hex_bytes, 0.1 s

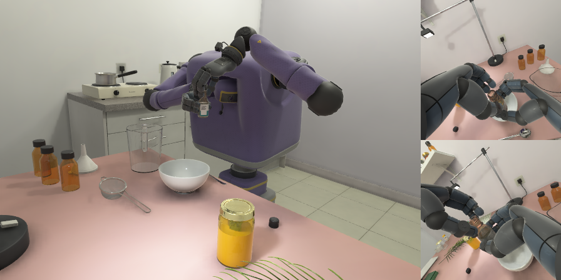R -21 149 880, 53 25 -81, -83 -1 -55, 24, tips 17 19 105, 26 59 106, 7 59 106. L -15 104 875, -29 95 12, 56 7 83, 34, tips 17 -15 105, 26 -64 106, 7 -64 106. Camera 385, 1 28 96, 100 -4 0

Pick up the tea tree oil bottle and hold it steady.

800800800800800800E1E80080080080080080080080080080080080080080080086780080080080080D804800815805
